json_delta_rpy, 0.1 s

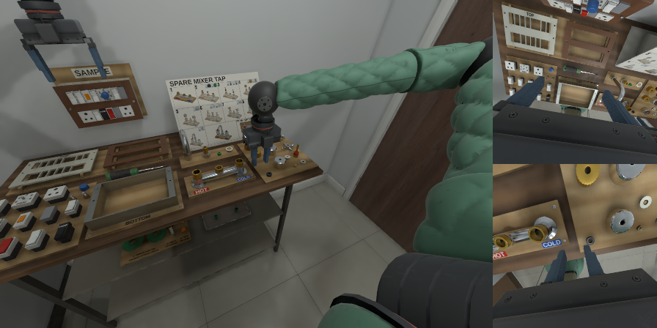R 570 -269 922, 0 0 -100, 1 -100 0, 34. L 827 185 1176, 0 0 -100, 0 -100 0, 110. Base. Head -23 38. Camera 141 -35 1293, 72 -31 -62, -39 -92 0

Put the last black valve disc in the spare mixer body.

{"right": {"position": {"x": -2.1, "y": -9.8, "z": -7.0}}}
